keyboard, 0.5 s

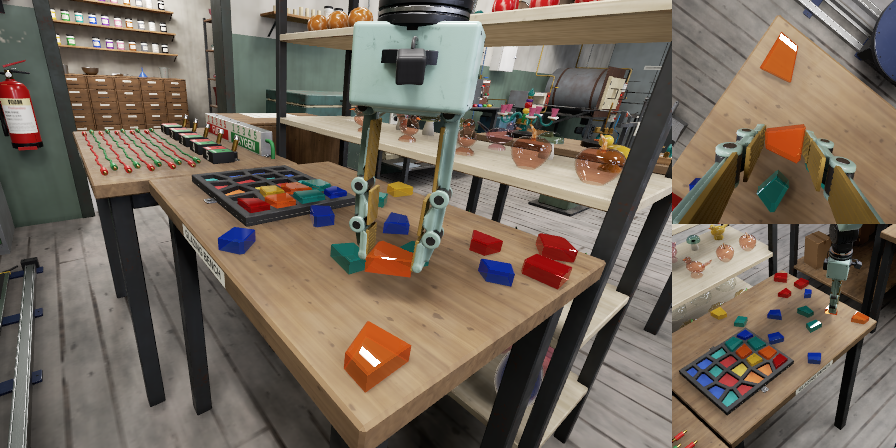R 84 188 400, 1 100 0, -91 0 41, 55. Camera 1073, 2 38 92, 100 -6 0

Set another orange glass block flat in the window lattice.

> a72 r2 w89 e34 x10
